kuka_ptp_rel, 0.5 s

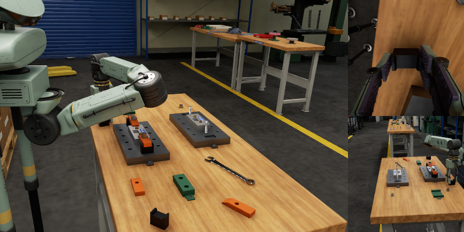R joints 8 108 -72 130 -65 92 10, 385 299 34, 0 1 -100, 90 43 1, 44. Torso joints 594. Base. Camera 498 -1016 540, 14 93 -35, 99 -13 3

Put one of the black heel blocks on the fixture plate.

GRIP(31.8)
